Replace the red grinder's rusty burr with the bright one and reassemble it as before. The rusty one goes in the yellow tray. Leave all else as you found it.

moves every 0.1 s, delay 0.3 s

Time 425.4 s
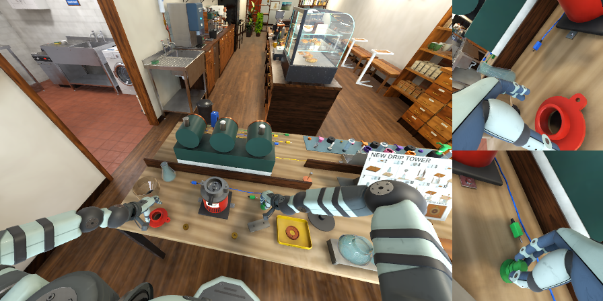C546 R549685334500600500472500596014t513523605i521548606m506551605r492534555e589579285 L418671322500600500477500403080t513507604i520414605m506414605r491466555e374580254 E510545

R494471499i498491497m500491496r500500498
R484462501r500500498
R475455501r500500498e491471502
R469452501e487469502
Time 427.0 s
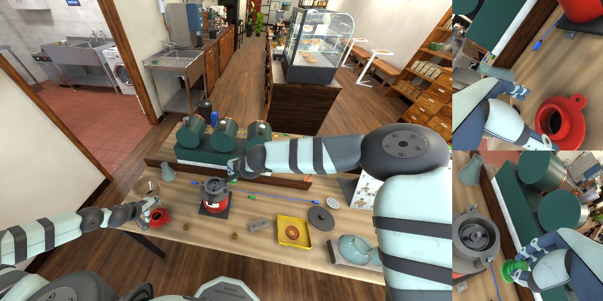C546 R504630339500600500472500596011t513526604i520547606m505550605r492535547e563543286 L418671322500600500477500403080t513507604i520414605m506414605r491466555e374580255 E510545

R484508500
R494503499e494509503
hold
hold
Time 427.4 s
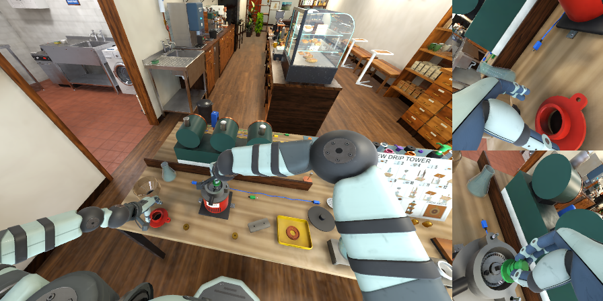C546 R489636340500600500472500596011t513526604i520547606m505550605r492536546e547548289 L419671322500600500477500403080t513507604i520414605m506414605r491466555e375580254 E510545

hold
hold
R501503499501500500500
R500506499
R500509499502500501500
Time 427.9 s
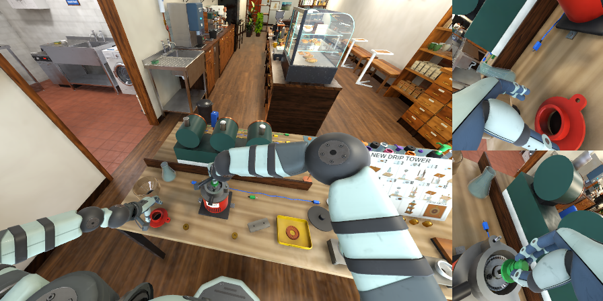C546 R488637341500600500472500596011t513526604i520547606m505550605r492536546e545550290 L418671322500600500477500403080t513507604i520414605m506414605r491466555e374580254 E510545

R499509500
R500507499501500501500
R500505499
hold
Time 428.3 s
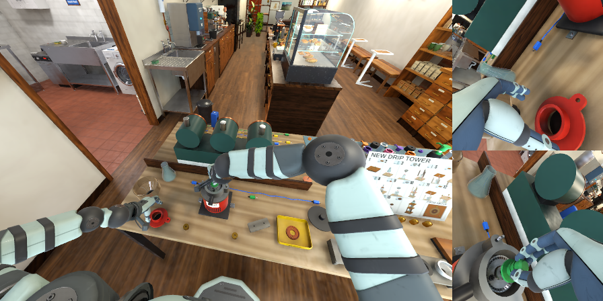C546 R487640341499600502472498596011t513526604i520547606m505550605r492536546e545551290 L418671322500600500477500403080t513507604i520414605m506414605r491466555e374580254 E510545

R500502499
R501501499
R501502498
R501503498
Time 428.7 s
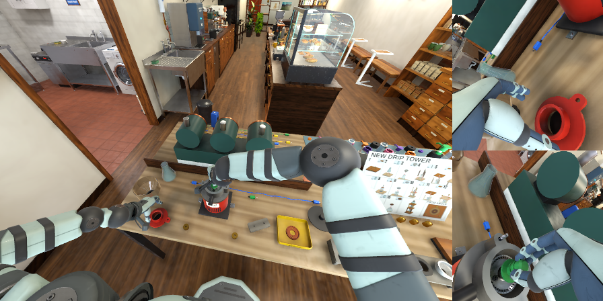C546 R487642341499600502472498596011t513526604i520547606m505550605r492536546e545553291 L418671322500600500477500403080t513507604i520414605m506414605r491466555e374580254 E510545

R501506498
R501506499
R501506499
hold
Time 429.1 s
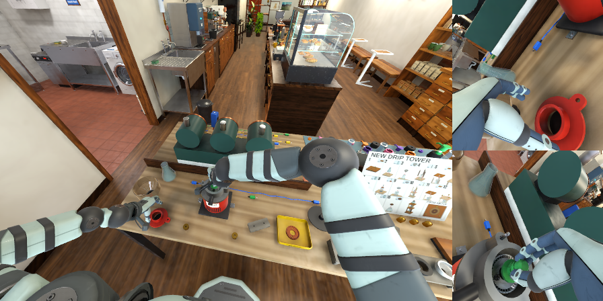C546 R487643341499600502472498596011t513526604i520547606m505550605r492536546e544554291 L418671322500600500477500403080t513507604i520414605m506414605r491466555e374580254 E510545

hold
hold
hold
hold
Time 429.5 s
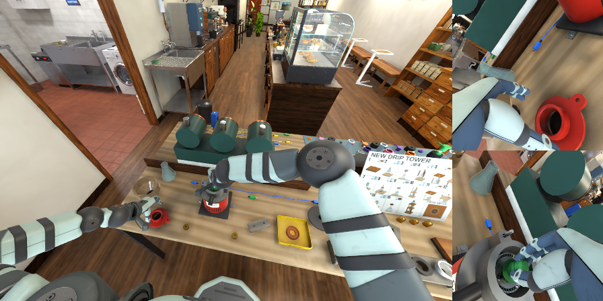C546 R487645341499600502472498596011t513526604i520547606m505550605r492536546e544556292 L418671322500600500477500403080t513507604i520414605m506414605r491466555e374580254 E510545

Rt501509497i499496498m500496498 L501503498t500496500i500503500m500503500
Rt500499500i500499500m500499500 L501508497t500493500i500506500m500507500
Ri500501500m500501500 L501516497500501501500t500490500i500509500m500510500
L500521497t500490500i500509500m500511500
Rt500500499i500501500m500501500 L500518498t500489500i500510500m500511500
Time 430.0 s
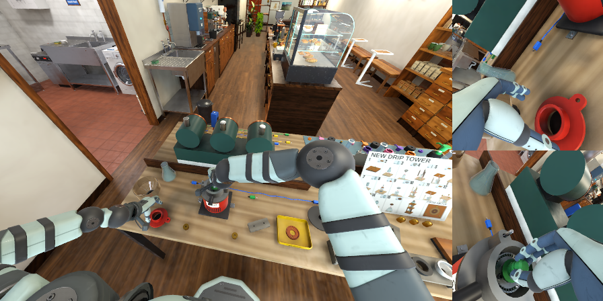C546 R487645341499600502472498596011t513525604i520547606m505550605r492536546e544556292 L418672322500600500477500403078t513506605i520415606m506415605r491466555e374581255 E510545

R501498498t500499500i500501500m500501500 L501512498t500489500i500510500m500511500
R501494498t500495500i500505500m500505500 L501506498t500495500i500510500m500505500
R501489498t500492500i500511499m500509499r500499504 Lt500501500i500499500m500501500
R501484499t500490500i500514500m500511500 Lt500490499i499503499m500505499r500500499
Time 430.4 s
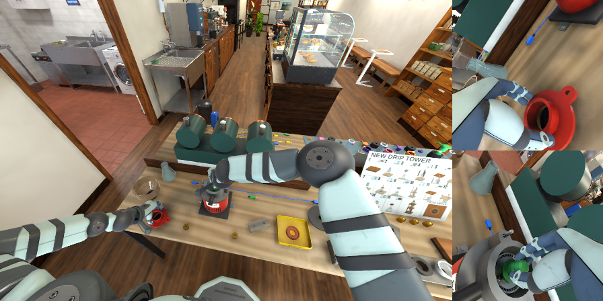C546 R487645341499600502472498596014t513523604i520549606m505552605r492536546e544555291 L418679321500600500477500403054t513494605i520427606m506428605r491466555e375582259 E510545

R501482498t500490500i500514500m500511500r500499504 Lt501478497i499508499m499510498r500500497
R503480494t500490500i500512500m500510500r500499505 Lt502470493i499513498m499514496
R507480488500501501500t500494500r500499505
R516485476499505503500t500498500 Lt502471493i499515498m500516496r500500498
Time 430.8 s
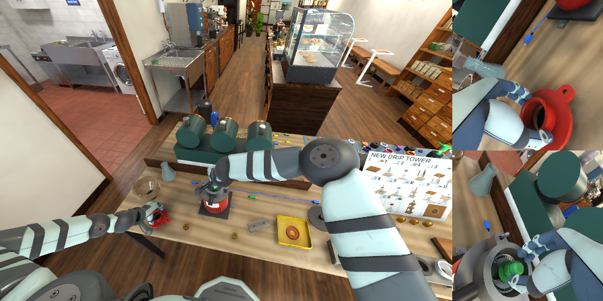C546 R487641341499600502472498596030t513516604i520559605m505560605r492535549e545553291 L418681321500600500477500403048t513491605i520431606m506431605r491466555e376583260 E510545

R524493463498508506500 Lt501471493r500500498
R528498455498509507500 Lr500500498
R528501454498509507500e525493496
R525508458498508506500e518500499 L501495499r500500498
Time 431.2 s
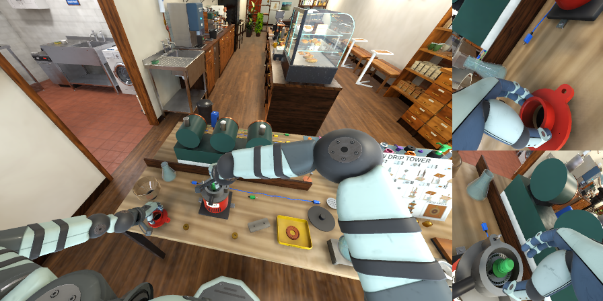C546 R490634336497600502475498597050t512508604i520570605m505570605r492534555e549546288 L418681321500600500477500403045t513489605i520432605m505431605r491466552e376583260 E510545

R522518463498507505500e510508503 L501490499
R517533472499505503500e501521509 L503480501
R512544480499504502500 L507471502r500499498
R509550484499503502500 L516462504500504500500
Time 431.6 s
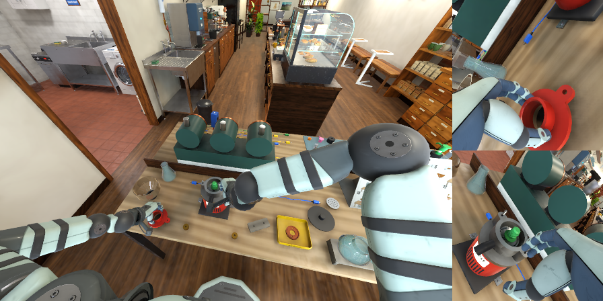C546 R500635318487599500487498599049t512508604i520570605m505570605r492534555e559543287 L418681321500600500477500403045t512489605i520432605m505432605r492466550e376583260 E510545

R509550485499503502500 L526457507500508499500
R509551485500503503500 L532454509500510500500
R509549486500503503500e504546507 L534453509500510500500r500499499
R508543487500502502500 L534454509500510500500
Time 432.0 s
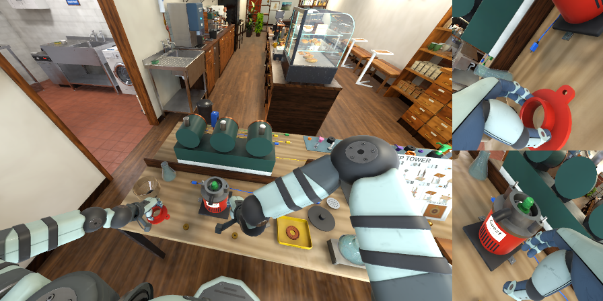C546 R505651309483599500494499600049t512508604i520570605m505570605r492534555e559554291 L421670322500600500475500403045t512489605i520432605m505432605r491465548e375581256 E510545

R507536489500502501500 L534454509500510500500
R505525491500501501500 L534454509500508500500
R503515494 L533454509500505500500
R502507497 L536457509e516490540
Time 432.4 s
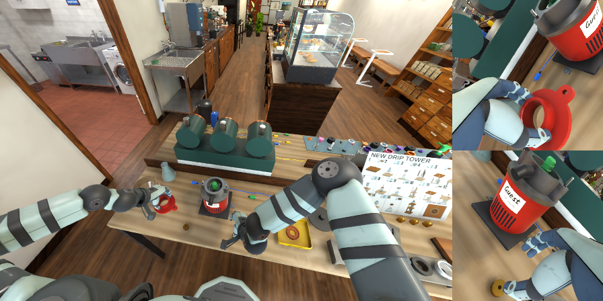C546 R508672303480598500497500600049t512508604i520570605m505570605r492534555e559573294 L434652326500600500461500408045t512489605i520432605m505432605r491464547e375579260 E510545

L539462510e523486544
L546475512500497500500e532485551
L550486515501494501500e540485554
L554498514500490501500e552484556
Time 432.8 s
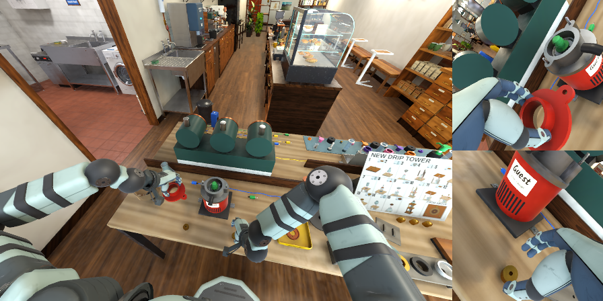C546 R510680301480598500498500600049t512508604i520570605m505570605r492534555e559579295 L448633330500600500454500411045t512489605i520432605m505432605r491464547e380575273 E510545

L554503514500486500500e561476551
L548507512501485500500e562473540
L540508510501487500500e558474528
L528507506501490500500e545484518
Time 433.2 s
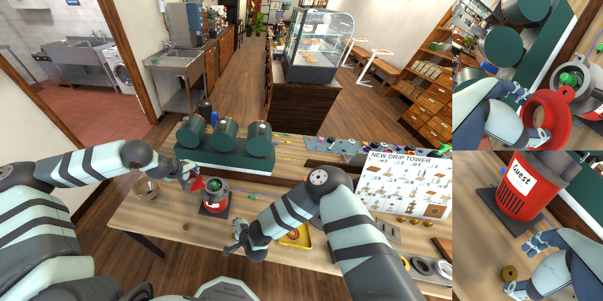C546 R510680301480598500498500600049t512508604i520570605m505570605r492534555e559578294 L468627335500600500461500408045t512489605i520432605m505432605r491464547e397568295 E510545

L517504503501494500500e529492510
R499499498 L508502501e513496504
Lt503471492e504499501
L500498498
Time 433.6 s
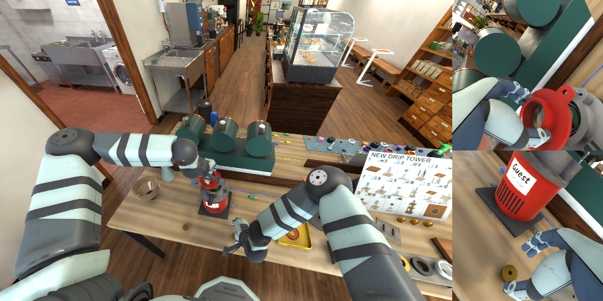C546 R509680301479598500498500600049t512508604i520570605m505570605r492534555e558579294 L484631340500600500478500402045t512489605i520432605m505432605r491464547e419558307 E510545

hold
hold
hold
L501502498500499500500
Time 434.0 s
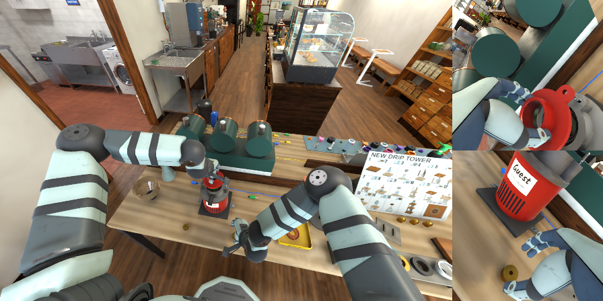C546 R509680300479598500498500600049t512508604i520570605m505570605r492534555e558579294 L487632341500600500480500402044t513489605i520432605m505432605r491464547e423557308 E510545

L501505498500498500500e506500502
L501507498500498500500e508498502
L501506498500498500500e506496501
L501504497e504498501
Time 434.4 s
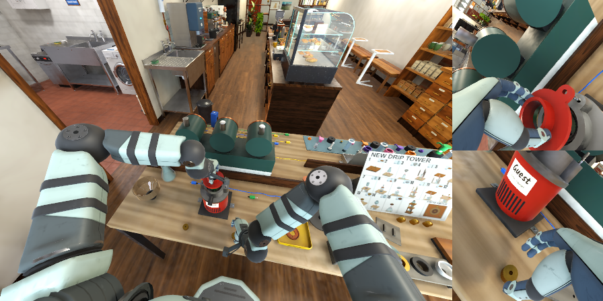C546 R509680300479598500498500600049t512508604i520570605m505570605r492534555e558579294 L487632340500600500481500402044t513489604i520432605m505432605r491464547e423558308 E510545

hold
hold
hold
hold
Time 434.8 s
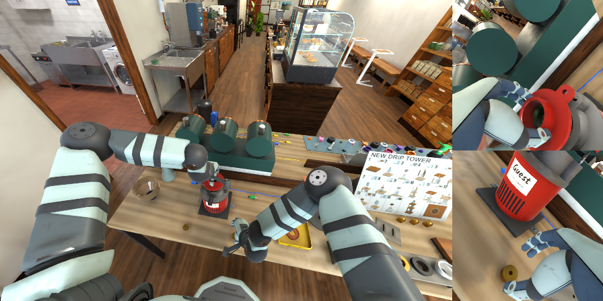C546 R509680300480598500498500600049t512508604i520570605m505570605r492534555e558579294 L487635340500600500483500401044t513489604i520432605m505432605r491464547e425557309 E510545

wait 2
L500499499
L500501499
L500502499
L501503499
L501503499
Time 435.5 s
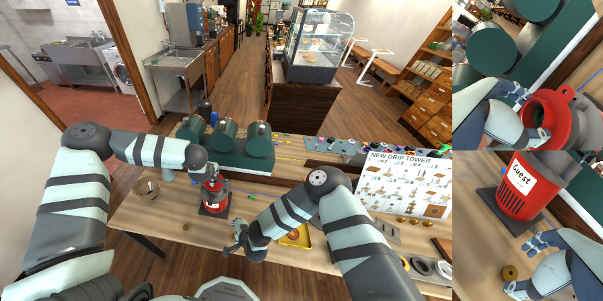C546 R509680300480598500498500600049t512508604i520570605m505570605r492534555e558579294 L487636340500600500483500401044t513489604i520432605m505432605r491464547e426557309 E510545

L501503499
L501503499
L501503498
L500503498
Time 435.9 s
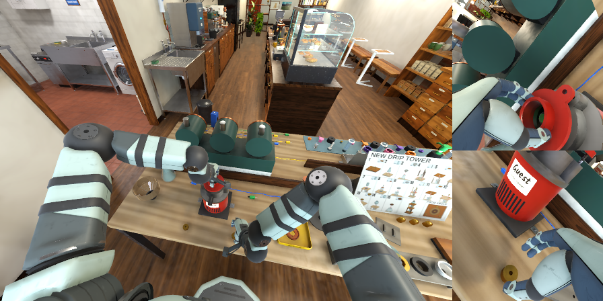C546 R509680300480598500498500600049t512508604i520570605m505570605r492534555e558579294 L487638340500600500483500401044t513489604i520432605m505432605r491464547e426558309 E510545

L500504498
L500504499
L501503499
L501503499
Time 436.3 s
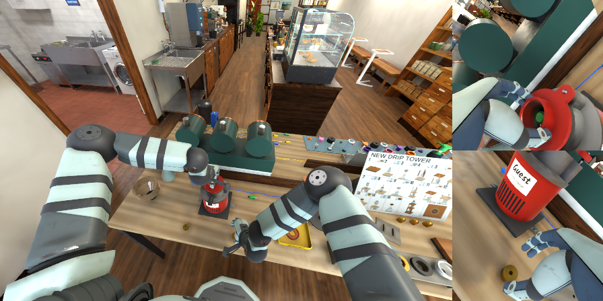C546 R509680300480598500498500600049t512508604i520570605m505570605r492534555e558579294 L487639340500600500483500401044t513489604i520432605m505432605r491464547e426559309 E510545

L501503498
hold
L500500498
hold
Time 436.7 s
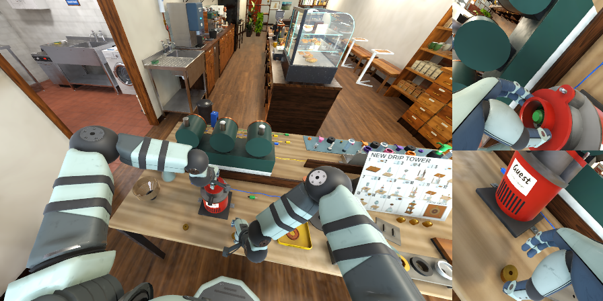C546 R509680300480598500498500600049t512508604i520570605m505570605r492534555e558579294 L487642340500600500483500401044t513489604i520432605m505432605r491464547e426560310 E510545

hold
Lt501485498i499508499m500508499
L500498499t500501500i500501500m500501500
Li500499500m500499500
L501498499
R500499499 L501493498t500499500i500499500m500499500
L501488498t500500499i500499500m500499500
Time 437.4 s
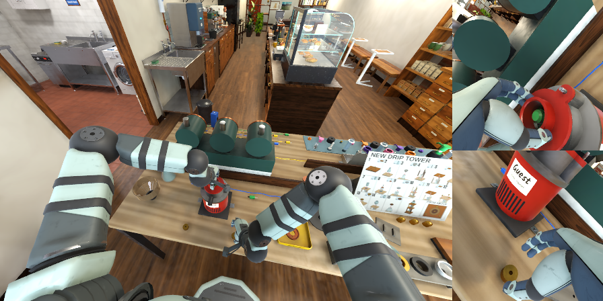C546 R509680301479598500498500600049t512508604i520570605m505570605r492534555e558579294 L487642340500600500483500401047t513491604i520432605m505431605r491464547e426560310 E510545

L501484499t500504500i500495500m500495500
L500484499t500508500i500492500m500492500r500501504
L498485497500502500500t500510500i500490500m500490500r500502506
L496488494499506499500r500502507
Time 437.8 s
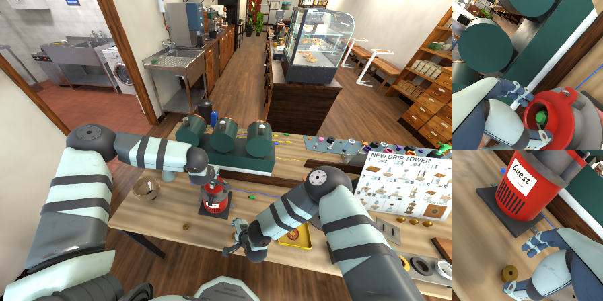C546 R509680301480598500498500600049t512508604i520570605m505570605r492534555e558579294 L487639340500600500483500401049t513491604i521430605m505429605r491464547e426559309 E510545

L493493492499512498500t500503500i499498500m500497500
L490497490499516498500m500501500r500500503
L487500488498518498500m500501500e460515484
L488500488498519498500
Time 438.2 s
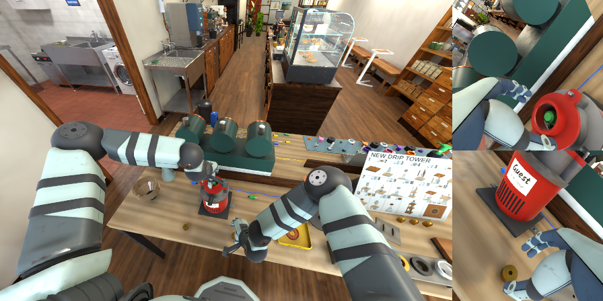C546 R509680301479598500498500600049t512508604i520570605m505570605r492534555e558579294 L486633339501600499478500403069t513501604i521420605m505419605r492466553e423555307 E510545

L488500488499520498500
L489499488499520498500
L488499488499519498500
L487499487499518498500
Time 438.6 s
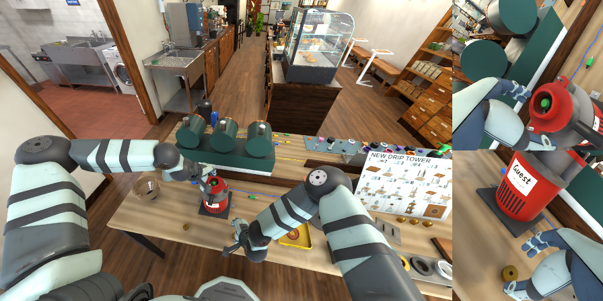C546 R509680301480598500498500600049t512508604i520570605m505570605r492534555e558579295 L481633335503600497453499412068t513501604i520421606m505420605r492466555e408560301 E510545

L477499478497515496500
L467499470496510495500
L466503469496501495500
L472510474497493496500
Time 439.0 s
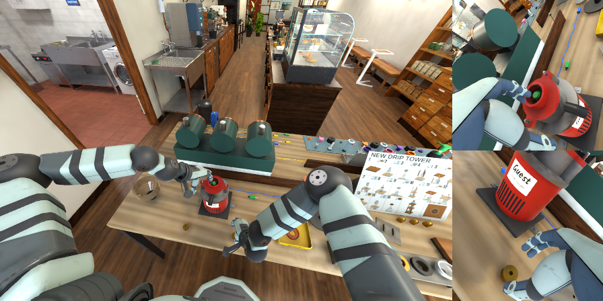C546 R509680301479598500498500600049t512508604i520570605m505570605r492534555e558579295 L475633330505600495431499427068t513501604i520421606m505420605r492466555e395564293 E510545

L480526481497489498500
L486541486498487499500
L490551489499487499500
L490553490499488498500
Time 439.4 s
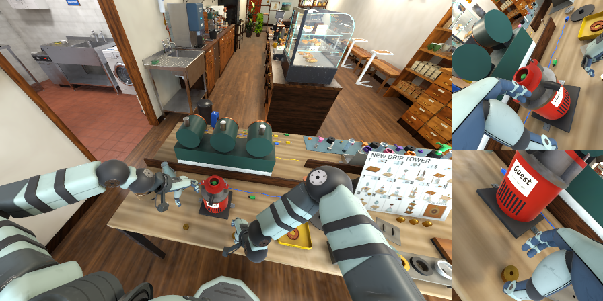C546 R510680301480598500498500600049t512508604i520570605m505570605r492534555e559579295 L462636319512599490432501426068t513501604i520421606m505420605r492466555e382571276 E510545

L490553490499489498500
L489552490500489499500
L491547490500490499500
L492540491500491499500e505516507
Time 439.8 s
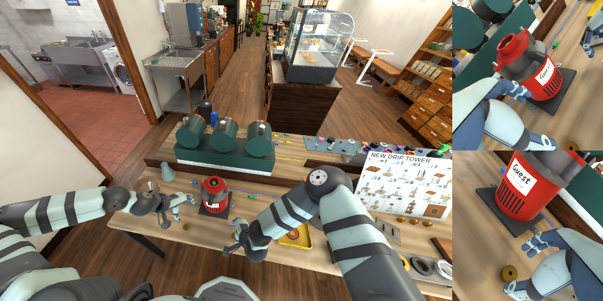C546 R509680301480598500498500600049t512508604i520570605m505570605r492534555e558579295 L457657315516598490446500416068t513501604i520421606m505420605r492466555e379578271 E510545

L495528494500493499500e504513506
L497516496
L500506498501499500500
hold
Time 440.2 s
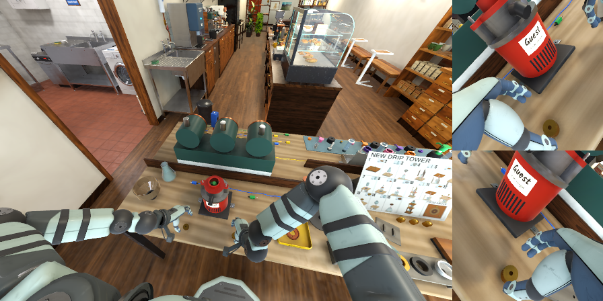C546 R509680301480598500498500600049t512508604i520570605m505570605r492534555e558579295 L453676312518598491458499409068t513501604i520421606m505420605r492466555e380584273 E510545

hold
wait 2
R501503498t500505500i499496500m500497500 L501503499t500495500i500503500m500503500
R501508498t500508500i499493500m500493500 L501508499t500492500i500506500m500507500
R501515498t500511500i500490500m500490500 L501514498t500489500i500509500m500510500
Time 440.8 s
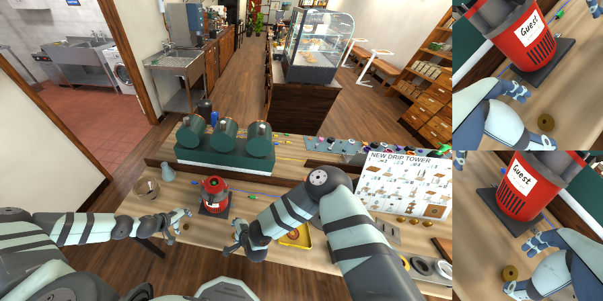C546 R509680301480598500498500600049t512508604i520570605m505570605r492534555e558579295 L453679311519598492460500408068t513501604i520421606m505420605r492466555e381586274 E510545

R500519498t500511500i500489500m500489500 L502518497t500489500i500510500m500511500
R500518498t500511500i500489500m500489500 L501517498t500488500i500511500m500511500
R500512499t500510500i500492500m500490500 L501512498t499489500i500511500m500511500
R501505499t500501500i500495500m500498500 Lt499490500i500511500m500511500
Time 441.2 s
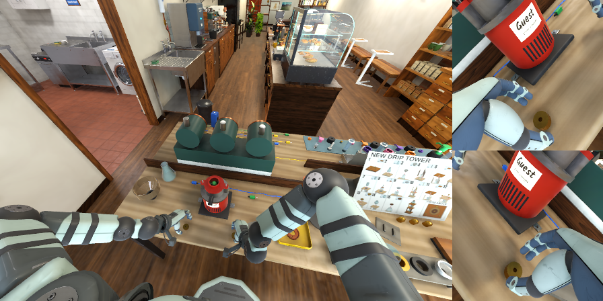C546 R510684301480598500498500600033t512517605i520562605m505562605r492534555e558581295 L453683311519598492460500408052t513492604i520428606m505428605r492466555e383588276 E510545

Rt500502499i500499499m500499499 L500501499t500491500i500511500m500511500
R501501498t500508498i499497499m500497499r500500499 Lt500491500i500506500m500506500
Rt501513496i499496498m500495498r500500497 Lt500502500i500506500m500501500
Rt501514496i499495499m500494498 Lt500498499i500502499m500503499
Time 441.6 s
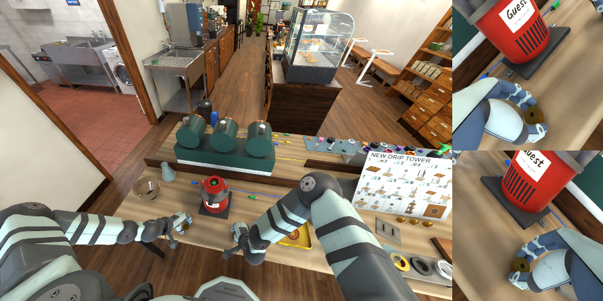C546 R510688301480598500498500600021t513521605i520554606m505556606r492534555e556584295 L453687311519598492460500408026t512480604i520442606m505442606r492466555e385590279 E510545

Ri499494498m499493497 Lt501493498i500504499m500506498r500500499
Rr500500498 Lt501487496i499504498m500506497r500500497
R501499499r500500498 L501498499t501490498i499503499m500504498
R501496499m500493498r500500498 L501495499t501490498i499504499m500505498
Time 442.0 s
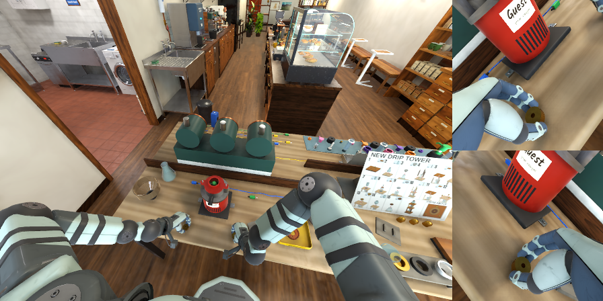C546 R509689300480598500498500600019t513523604i520554605m506556605r492534553e555585295 L453687311519598492460500408021t512479605i520446606m505445606r492466555e385590279 E510545

R501490499 L501489499m500506498r500500498
R500480500r500501498 L502480500i500505499r500500498
R500471502 L503472502t500490497r500500498
R499460508 L506461507t500489497r500500498
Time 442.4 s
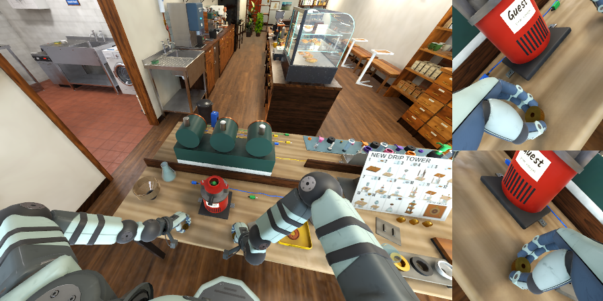C546 R510688300480598500498500600019t513523604i520554605m505555605r492534550e556584294 L453686311519598492460500408020t513478604i520446605m506445605r492466552e385590279 E510545

R498452514r500501498 L508453511r500499498
R496448517 L510448515i499505498m499507498r500499498
R496447518e508457493 L512447516t501489497r500499498
R496447518e508458490 L512447516499499500500t501488497
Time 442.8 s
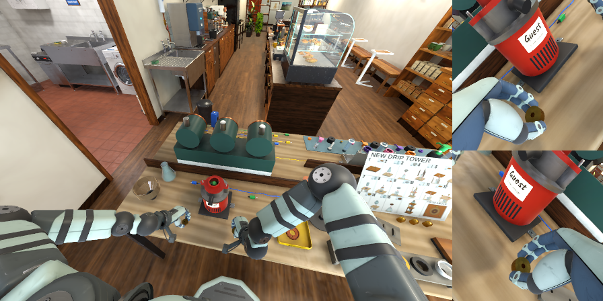C546 R509674303479598500498500600019t513523604i520554605m505555605r492535549e559576295 L454673313519598492460500408019t513478604i520447606m506445605r492466550e381585275 E510545

R496446518e509458487 L511447515i499505499r500499499
R496447518e508460485 L511447515
R495450521e508466485 L513450517
R492464531e505481491 L518465527t501487497
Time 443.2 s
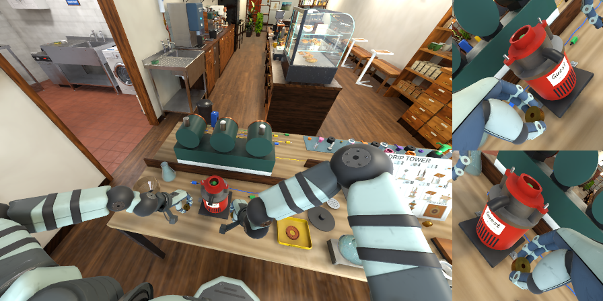C546 R507652311479598500498500600019t513523604i520554605m505555605r492535547e562558292 L459651320519598492461500408019t513478604i520447605m505445606r492465547e380578273 E510545

R490481540e499499500 L524483536i499506498e525485536
R489498544e493510506 L526499539m500507497
R490508540e489516509 L523507534
R493509527e490515508 L516507523501500500500
